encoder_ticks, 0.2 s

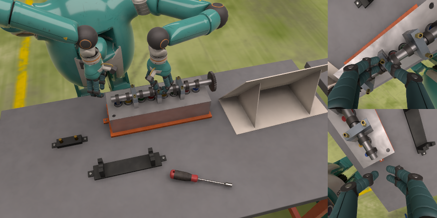R joints 145 48 -114 117 129 -60 111, 348 -45 213, 0 0 -100, 82 -57 0, 16, tips 0 -17 145, 12 17 147, -12 17 147. L joints 86 64 -55 119 -82 100 -64, 391 170 175, -1 0 -100, -76 -66 1, 12, tips 0 15 146, 12 -14 147, -12 -13 146. Torso joints 470. Base. Camera 1097 -94 991, -58 23 -78, 38 92 -1
3698,2592,756,3380,3510,1371,3305,16,0,-17,145,12,17,147,-12,17,147,3023,2773,1427,3405,1111,3182,1318,12,0,15,146,12,-14,147,-12,-13,146,470,0,0,2048

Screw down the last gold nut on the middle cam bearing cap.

3698,2592,756,3381,3510,1371,3306,17,0,-17,145,12,16,147,-12,16,147,3031,2773,1417,3409,1114,3174,1649,12,0,15,146,12,-14,147,-12,-14,146,470,0,0,2048
